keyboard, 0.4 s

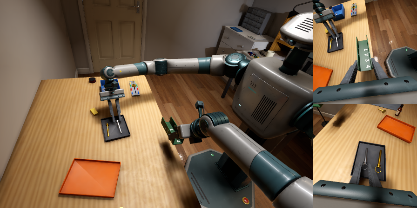R -156 698 668, 23 81 -54, -92 0 -40, 24. L 147 581 478, -26 84 47, 95 12 30, 50. Camera 1520, 6 64 76, 100 -10 0

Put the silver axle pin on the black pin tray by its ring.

R> a1 f1 x24 L> x10
